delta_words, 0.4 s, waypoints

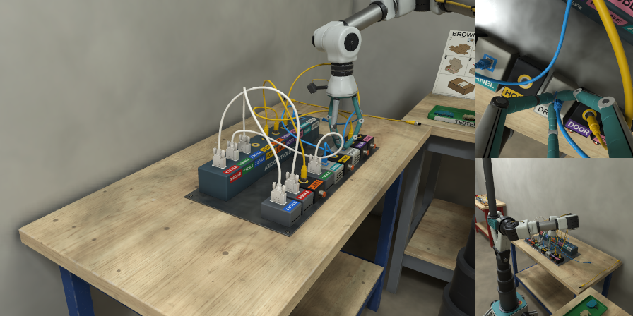R 300 471 1139, 8 100 -5, 58 0 81, 8, tips 0 -7 200, 11 6 201, -11 5 201. Base. Camera 532, 0 41 91, 100 0 0

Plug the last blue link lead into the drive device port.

R down 2 tipaway 0 open 19t500488500i507504498m494505498 B500500500
